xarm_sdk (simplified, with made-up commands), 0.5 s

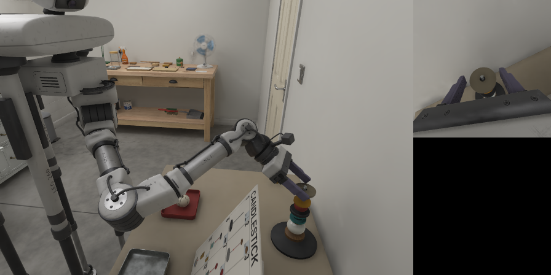R 886 -120 204, 79 -23 -57, -27 -96 1, 75. Base. Camera 695 -685 617, -13 89 -44, 99 14 0
arm.set_servo_cartesian([885.8, -120.2, 204.3, 178.9, -55.1, -14.8])
arm.set_gripper_position(581)
base.move(0.0, 0.0, 0.0)

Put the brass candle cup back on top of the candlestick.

arm.set_servo_cartesian([840.8, -78.4, 206.7, 179.3, -49.7, -20.6])
arm.set_gripper_position(503)
base.move(-0.1, 0.0, 0.0)
